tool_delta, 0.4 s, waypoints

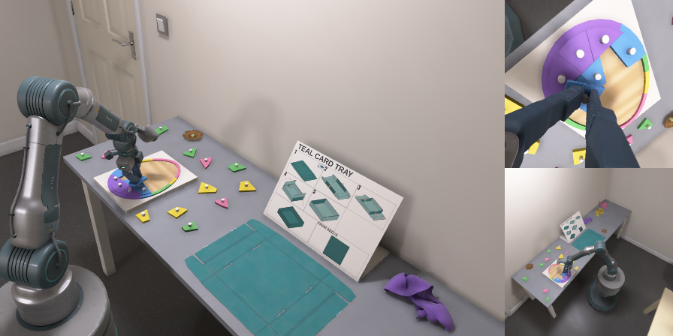R -395 943 1262, 5 96 28, 17 -29 94, 10. Base. Camera 1768, 3 57 82, 100 -5 0

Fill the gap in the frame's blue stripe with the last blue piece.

R550556521499486545490 B500500500
